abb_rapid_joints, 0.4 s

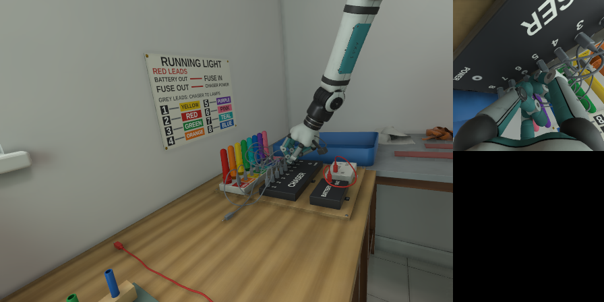R joints 33 39 115 98 17 -125, 592 -253 62, 55 0 -84, 84 -3 55, 23, tips 0 31 92, 11 0 142, 10 -6 122, 7 -15 110, -11 0 143. Torso joints 659. Base. Camera 308 489 319, 59 -77 -24, -80 -58 -13
MoveAbsJ [32.7,38.8,114.6,97.7,17.2,-124.7], vmax, fine, tool0;
g_MoveTo 23.2;
Set_thumb [0.0,30.7,91.6];
Set_index [10.7,-0.4,141.8];
Set_middle [9.6,-6.0,121.9];
Set_ring [7.3,-15.0,110.1];
Set_little [-11.4,-0.4,143.5];
Set_torso [659.4];
Set_base [0.0,0.0,0.0];

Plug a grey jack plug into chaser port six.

MoveAbsJ [32.7,39.9,114.5,100.4,17.4,-127.6], vmax, fine, tool0;
g_MoveTo 23.9;
Set_thumb [0.0,27.6,100.0];
Set_index [-1.9,-1.0,134.7];
Set_middle [6.2,-9.1,116.5];
Set_ring [12.9,-17.9,99.6];
Set_little [2.6,-1.3,135.5];
Set_base [0.0,-0.1,0.0];
